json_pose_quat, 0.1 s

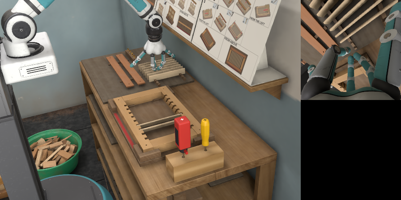R 636 97 114, 1 12 -99, 0 -99 -12, 14, tips 0 -15 147, 112 -36 130, 9 12 147, -9 12 146, -112 -36 130. Base. Camera 106 -1463 882, 26 83 -50, 94 -34 -8
{"arm": {"position": [0.636, 0.097, 0.114], "rotation": [0.061, -0.998, -0.001, -0.007], "gripper": 0.014, "thumb": [0.000, -0.015, 0.147], "index": [0.112, -0.036, 0.130], "middle": [0.009, 0.012, 0.147], "ring": [-0.009, 0.012, 0.146], "little": [-0.112, -0.036, 0.130]}, "base": [0.000, 0.000, 0.000]}

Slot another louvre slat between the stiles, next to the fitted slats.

{"arm": {"position": [0.650, 0.129, 0.089], "rotation": [0.047, -0.999, -0.002, -0.011], "thumb": [0.000, -0.014, 0.146], "index": [0.113, -0.037, 0.129], "little": [-0.113, -0.037, 0.128]}}
